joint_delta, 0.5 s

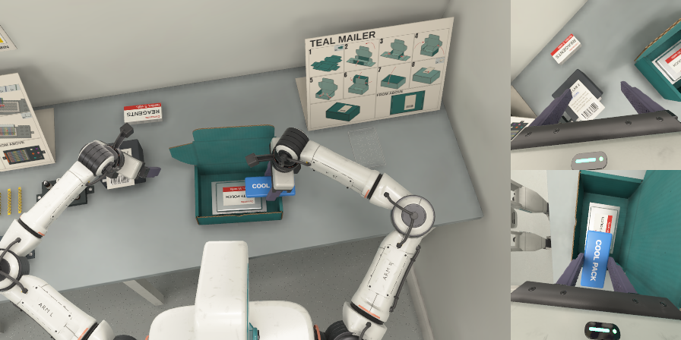R joints 114 33 -105 92 -64 80 -34, 482 -113 117, 0 17 -99, 100 -1 -1, 58. L joints 112 52 -103 95 -85 73 13, 572 251 127, 36 -13 -92, -50 -86 -7, 120. Torso joints 296. Base. Camera -2 -46 1427, 38 -2 -93, -6 -100 0

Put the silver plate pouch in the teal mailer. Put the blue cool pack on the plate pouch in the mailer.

R446365496429481441547497 L418288493146441415622508 B500500500
